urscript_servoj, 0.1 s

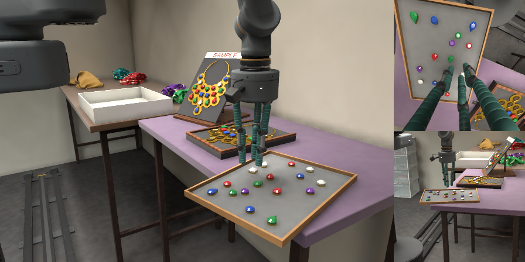R joints 45 -36 54 112 -3 16 -79, 507 -165 63, -1 0 -100, -90 43 1, 29. Torso joints 840. Camera 98 -652 325, 46 84 -30, 87 -49 -3
servoj([0.7909, -0.6288, 0.9450, 1.9598, -0.0556, 0.2806, -1.3766])
rq_move(198)
set_torso([0.840])

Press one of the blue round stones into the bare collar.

servoj([0.9098, -0.6634, 0.9426, 2.0180, -0.0401, 0.2170, -1.4183])
